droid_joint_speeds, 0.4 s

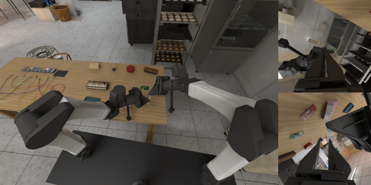R joints 26 15 103 15 52 22, 409 4 135, 23 81 -54, -46 58 67, 20. L joints 31 0 148 -47 66 19, 371 16 114, 56 -81 -18, 71 58 -40, 2. Camera 27 12 648, 59 10 -80, 16 -99 0

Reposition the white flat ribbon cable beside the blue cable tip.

[0.02, 0.01, 0.00, -0.03, 0.00, 0.00, 0.73, 0.00, 0.00, 0.00, 0.00, 0.00, 0.00, 0.99]
